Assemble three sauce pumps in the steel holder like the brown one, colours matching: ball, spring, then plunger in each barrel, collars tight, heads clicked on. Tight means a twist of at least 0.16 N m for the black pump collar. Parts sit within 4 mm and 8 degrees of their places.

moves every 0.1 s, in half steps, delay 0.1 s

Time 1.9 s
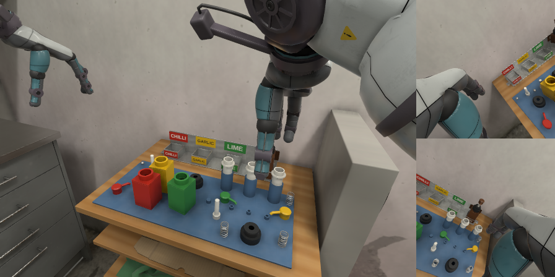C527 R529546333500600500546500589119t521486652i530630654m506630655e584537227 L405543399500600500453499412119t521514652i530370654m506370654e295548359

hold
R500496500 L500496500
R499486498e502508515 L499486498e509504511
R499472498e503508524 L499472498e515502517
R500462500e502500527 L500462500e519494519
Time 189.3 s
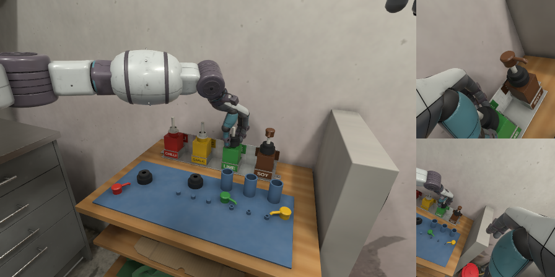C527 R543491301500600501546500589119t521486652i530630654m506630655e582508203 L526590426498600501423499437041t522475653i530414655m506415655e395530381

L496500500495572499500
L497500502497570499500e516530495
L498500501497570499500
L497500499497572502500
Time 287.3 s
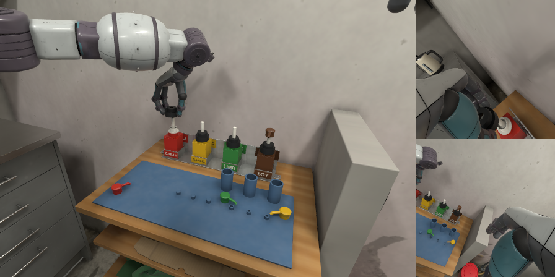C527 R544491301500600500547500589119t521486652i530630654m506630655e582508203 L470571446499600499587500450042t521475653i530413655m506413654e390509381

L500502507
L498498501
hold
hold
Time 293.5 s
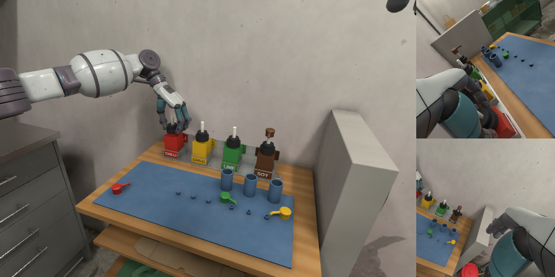C527 R543491301500600500546500589119t521486652i530630654m506630655e582508204 L470589448500600500412500547042t522475653i530413655m506412654e373540383

hold
L500500500501496502500t500501500i499499500m500499500
L500502500501490502500i500499500m500499500
L500502500500462500500t500505500i500494500m500494500
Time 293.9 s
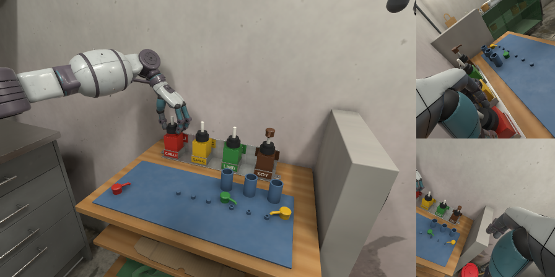C527 R543491301500600500546500589119t521486652i530630654m506630655e582508204 L470588448499600500411499545046t522477653i530411655m506411654e372540383

L498500501500430500500i500492500m500492500
L498498501502418499500t500503500m500494500
L499496498501420497500t499500500m500498500
L501498497501424497500t500499500i499500500e429482492
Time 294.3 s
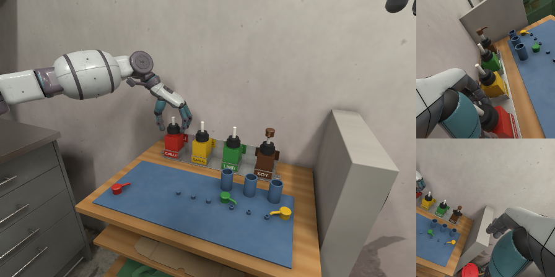C527 R543491301500600500546500589119t521486652i530630654m506630655e583509204 L469589448498600500400498499058t522481653i530403655m506404655e358541382

L503500498502426496500i500501500
L504500500502428496500
L502500499502428499500e479494496
L500498500502426499500
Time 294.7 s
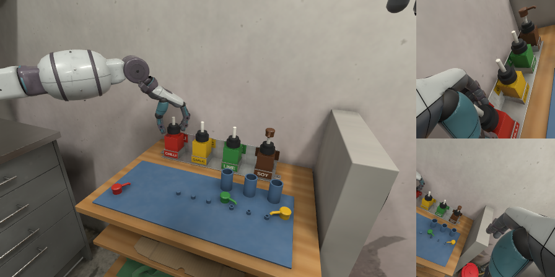C527 R543491301500600500546500589119t521486652i530630654m506630655e583509204 L470589448499600500414499448057t522480653i530403655m506404655e348538381

L503500501502424499500
L503500501502418499500
L504500500503414501500e542494507
L503500501501408502500
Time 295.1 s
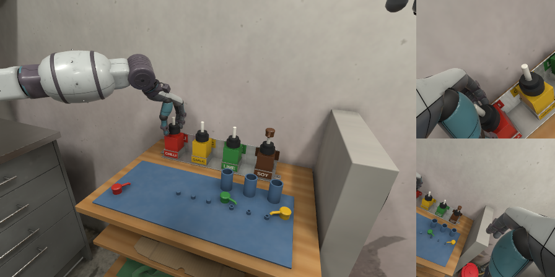C527 R543491301500600500546500589119t521486652i530630654m506630655e583509204 L470589448500600499456499410057t522480653i530403655m506404655e349537381

L504500502501404502500e582492511
L503502501502402503500
L503500501502404503500
L503500501500404504500e610502501
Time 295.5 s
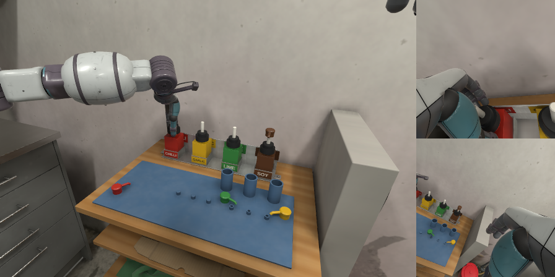C527 R543491301500600500546500589119t521486652i530630654m506630655e582508204 L470589448501600500523500403057t522480653i530403655m506404655e363537383

L501500502500402504500
L503500501500402504500e619488491
L502502499500408504500e610462489
L502498499500442504500
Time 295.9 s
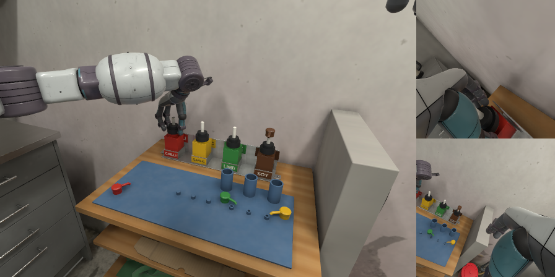C527 R543491301500600500546500589119t521486652i530630654m506630655e583509204 L470590449501600500580499440057t522480653i530403655m506404655e385537383

L500496500499478503500
hold
L497498499
Lt500498500i500502500m500502500
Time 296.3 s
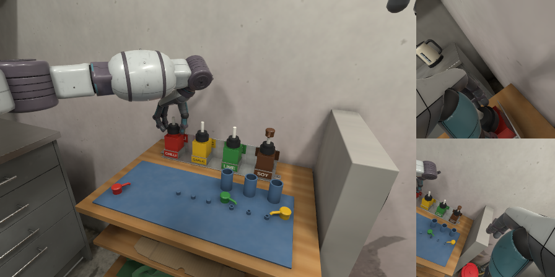C527 R543491301500600500546500589119t521486652i530630654m506630655e583509204 L470589449500600500589500455057t522480653i530403655m506404655e394533381

Lt500495500i500505500m500505500
Li500505500m500505500
Lt500496500i500506500m500505500
Lt500502500i500506500m500505500
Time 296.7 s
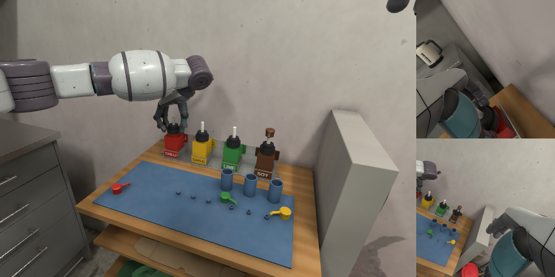C527 R543491301500600500546500589119t521486652i530630654m506630655e583509204 L470589448499600500589501455048t522477653i530408655m506409655e394533381

Lt500502500i500506500m500505500
Li500500499m500505500
Li500499500m500505500
Lm500505500
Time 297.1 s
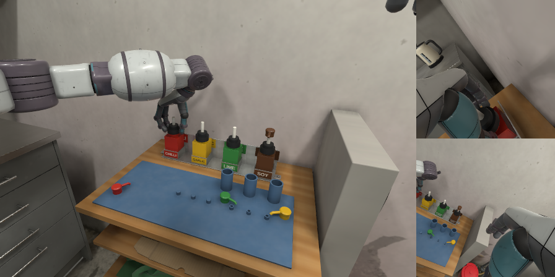C527 R543491301500600500546500589119t521486652i530630654m506630655e582509204 L470589448499600500589501455046t521479653i530412654m506414655e394533381

Lt500493499i500504499m500501499
Lt501483498i500511498m500503498
Lt502474495i499516496m500507497
L500500500500506500500t502474494i499516496m501509497e494486501
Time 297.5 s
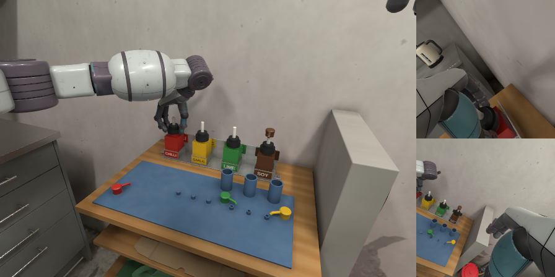C527 R543491301500600500546500589119t521486652i530630654m506630655e583509204 L470589448499600500589501455043t521477653i530413654m505415654e394533381

L500500500500538500500t502473494i499517496m501510497e459462509
L500498500500572500500t502474494i500518496
L499500498497592499500e398474513
L499500498499598498500
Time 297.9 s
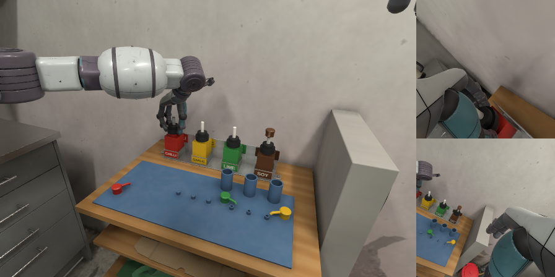C527 R544491301500600500546500589119t521486652i530630654m506630655e582508204 L470589448498600500569501428041t522476653i530413654m506415654e386528383

L501500497499598498500
L501498497499598498500
L501498497498598497500
L498498497500596496500
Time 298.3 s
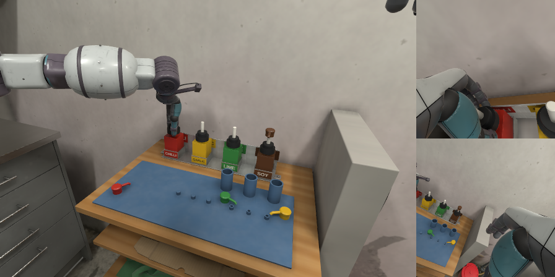C527 R543491301500600500546500589119t521486652i530630654m506630655e583509204 L470589448497600500505500400041t522476653i530413655m506415654e365527384

L498498497500592496500e424508490
L498500497498588497500
L499498498498582497500
L497500499498576497500
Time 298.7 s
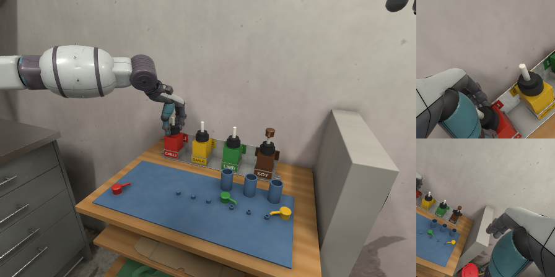C527 R543491301500600501546500589119t521486652i530630654m506630655e583509204 L470589447498600501443499418041t522476653i530413655m506415654e350528382

L497500499496572498500e489514497
L498500501496570498500
L498500501497570499500
L497498499497570499500
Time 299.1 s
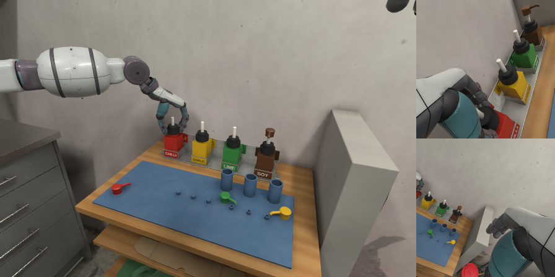C527 R543491301500600500546500589119t521486652i530630654m506630655e582509204 L470590447499600501410499457041t522476653i530413655m506415654e347532381

L500498500498574501500e551546504
L498498501498576501500e572562503
L498502501497582502500
L498504501497588502500
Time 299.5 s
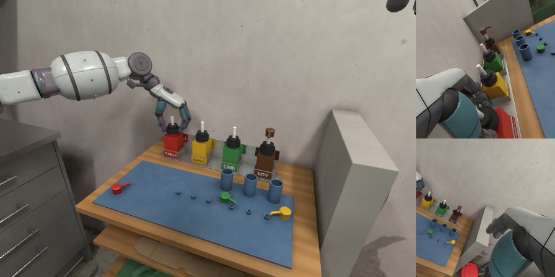C527 R543491301500600500546500589119t521486652i530630654m506630655e582508204 L470589447500600501400500509041t522476653i530413655m506415654e356541382

L502502499498568501500
L501500497499534503500
hold
Lt501481497i499513497m500508498
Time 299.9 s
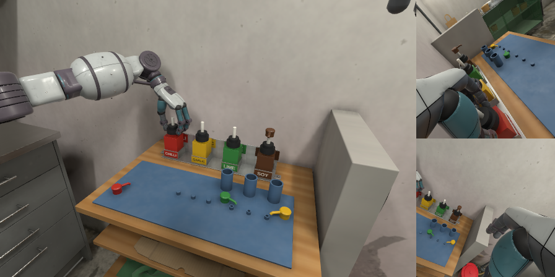C527 R544491301500600500546500589119t521486652i530630654m506630655e583508204 L470590447500600500411500546041t522476653i530414655m506415654e373543383

Lt501482497i499512497m500507498
hold
Lt501480496i499513497
Lt501488498i500508498m500505498
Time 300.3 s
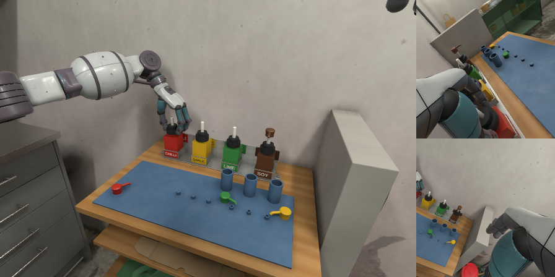C527 R543491301500600500546500589119t521486652i530630654m506630655e582509204 L470589447499600500411500546042t521476653i530414654m505415654e373543383

Lt500498500i500501500m500501500
Lt500501500i500499500m500499500
hold
L500502500502498499500t500501500i500499500m500499500
L500500500502496499500i500499500m500499500
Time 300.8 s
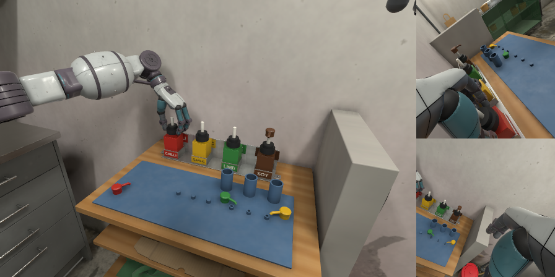C527 R543491301500600500546500589119t521486652i530630654m506630655e582509204 L470589447499600500411499546045t521478653i530412655m505414655e373542383

L498500501500482500500t500504500i500496500m500496500
L498500501500452500500t500505500i500492500m501489500
L498500501500426500500t500503500
L499498498502416499500t500499500i500496500m501495500
